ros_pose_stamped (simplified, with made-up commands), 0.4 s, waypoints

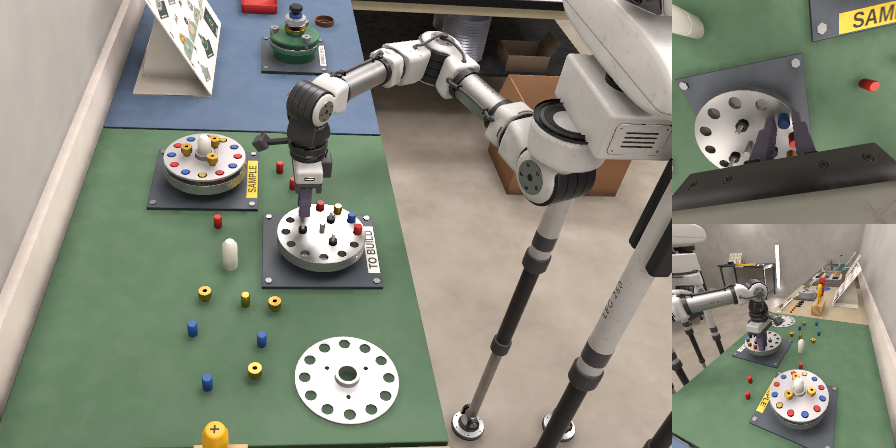R 666 -81 926, 0 0 -100, 4 -100 0, 22. Base. Camera 743 895 1729, -11 -75 -65, -99 7 8
pose: {position: {x: 0.6663, y: -0.0813, z: 0.9258}, orientation: {x: 1.000, y: 0.020, z: 0.000, w: 0.002}}
gripper: {position: 0.0225}
base: {forward: 0.0000, left: 0.0000, turn_left: 0.000}

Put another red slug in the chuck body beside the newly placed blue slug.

pose: {position: {x: 0.6664, y: -0.0824, z: 0.9353}, orientation: {x: 1.000, y: 0.020, z: 0.000, w: 0.002}}
gripper: {position: 0.0274}
base: {forward: -0.0002, left: -0.0001, turn_left: 0.000}
